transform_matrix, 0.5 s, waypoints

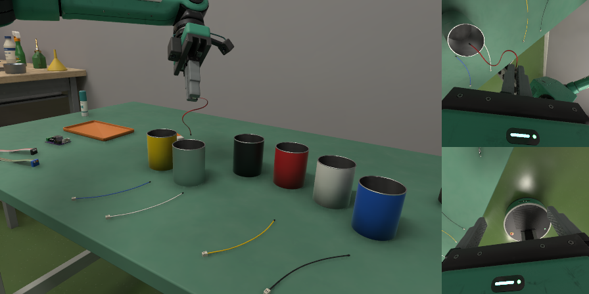R 576 46 222, 0 0 -100, 0 -100 0, 110. L 361 623 200, 1 -66 -75, 25 -73 64, 5. Camera 330 17 302, 13 93 -33, 99 -13 3
right matrix: 1.000 0.001 -0.002 0.576 0.001 -1.000 -0.002 0.046 -0.002 0.002 -1.000 0.222; gripper: 0.110
left matrix: 0.967 0.253 0.007 0.361 0.195 -0.726 -0.660 0.623 -0.162 0.640 -0.751 0.200; gripper: 0.005

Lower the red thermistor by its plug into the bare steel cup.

right matrix: 1.000 0.001 -0.001 0.576 0.001 -1.000 -0.001 0.046 -0.001 0.001 -1.000 0.222
left matrix: 0.967 0.253 0.007 0.366 0.187 -0.694 -0.696 0.633 -0.171 0.674 -0.718 0.151; gripper: 0.000
